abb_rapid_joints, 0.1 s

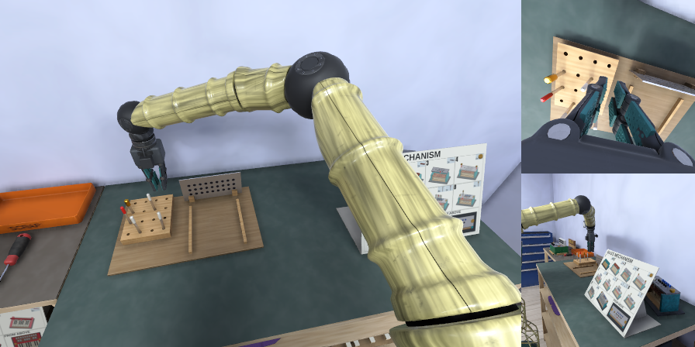R joints 107 -4 65 73 -65 -71 64, 757 268 143, -1 -1 -100, 10 -100 1, 15. Torso joints 686. Base. Head -5 41. Camera 135 -7 693, 75 -7 -65, -9 -100 0
MoveAbsJ [106.8,-4.3,64.8,73.5,-64.9,-71.3,64.2], vmax, fine, tool0;
g_MoveTo 15.2;
Set_torso [686.5];
Set_base [0.0,0.0,0.0];
Set_head [-5.2,40.8];

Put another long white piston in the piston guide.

MoveAbsJ [106.1,-7.2,65.7,70.8,-65.2,-71.6,64.0], vmax, fine, tool0;
Set_base [-0.1,0.0,0.0];
